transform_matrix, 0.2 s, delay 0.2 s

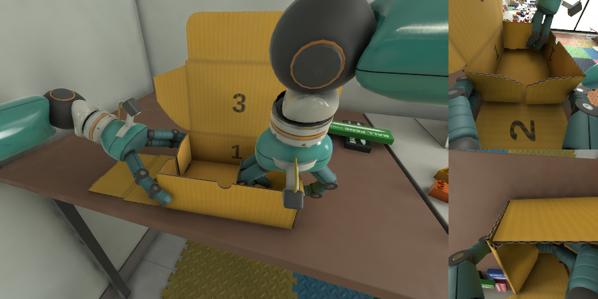R 440 -23 807, 28 -4 -96, -3 100 -5, 43, tips 0 -30 129, 12 32 132, -12 27 130. L 455 163 816, 2 -91 -42, -100 -2 0, 126, tips 0 79 143, 12 -77 144, -12 -75 144. Base. Head 13 34. Camera 194 20 1048, 81 19 -56, 23 -97 0
right matrix: -0.960 -0.031 0.277 0.440 -0.045 0.998 -0.043 -0.023 -0.275 -0.054 -0.960 0.807; gripper: 0.043; thumb: 0.000 -0.030 0.129; index: 0.012 0.032 0.132; middle: -0.012 0.027 0.130
left matrix: 0.005 -1.000 0.019 0.455 -0.420 -0.019 -0.908 0.163 0.908 -0.003 -0.420 0.816; gripper: 0.126; thumb: 0.000 0.079 0.143; index: 0.012 -0.077 0.144; middle: -0.012 -0.075 0.144
base: 0.000 0.000 0.000
head: 0.228 0.592

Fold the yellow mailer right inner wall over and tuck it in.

right matrix: -0.961 -0.031 0.274 0.440 -0.043 0.998 -0.035 -0.028 -0.273 -0.046 -0.961 0.807; gripper: 0.034; thumb: 0.000 -0.027 0.129; index: 0.012 0.026 0.129; middle: -0.012 0.022 0.129
left matrix: 0.006 -1.000 0.014 0.455 -0.421 -0.015 -0.907 0.163 0.907 0.000 -0.421 0.815; gripper: 0.123; thumb: 0.000 0.057 0.150; index: 0.012 -0.062 0.149; middle: -0.012 -0.056 0.150
